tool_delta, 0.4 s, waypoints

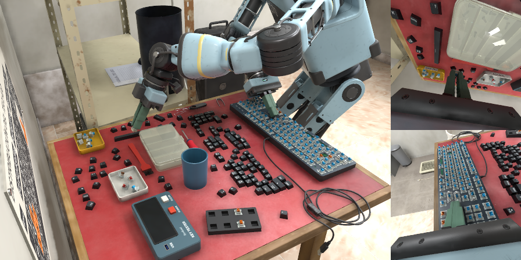R 238 562 971, 31 66 -69, -89 -6 -46, 0. L -181 517 848, -45 87 -22, 44 0 -90, 6. Base. Camera 1346, -1 54 84, 100 2 0

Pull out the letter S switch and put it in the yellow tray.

R480499512502494502500 L431442552500489501494 B500500500
